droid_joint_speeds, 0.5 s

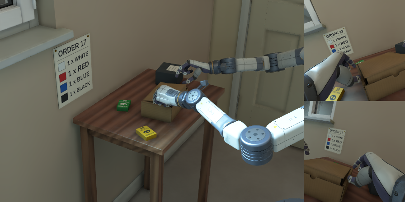R joints 43 47 -50 111 -2 -43 87, 661 -160 105, 65 38 -66, 75 -17 64, 16, tips 18 25 125, 15 68 125, 7 43 74, -10 40 66, -22 39 60. L joints 71 39 -77 93 26 -28 73, 706 64 101, 41 -49 -77, -83 14 -54, 18, tips 16 -23 125, 15 -68 125, 7 -44 75, -10 -40 67, -22 -39 60. Torso joints 556. Base. Camera 415 1551 927, 19 -86 -48, -97 -23 2

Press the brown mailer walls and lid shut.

[-0.24, -0.05, 0.03, -0.10, -0.33, 0.16, 0.17, 0.84, -0.005, 0.001, 0.000, 0.000, 0.000, 0.000, 0.000, 0.000, 0.000, 0.000, 0.000, 0.000, 0.000, 0.000, 0.000, -0.27, -0.03, 0.10, -0.07, -0.27, 0.11, 0.06, 0.83, -0.002, -0.004, 0.000, 0.000, 0.000, 0.000, 0.000, 0.000, 0.000, 0.000, 0.000, 0.000, 0.000, 0.000, 0.000, 0.001, 0.000, 0.000, 0.000]
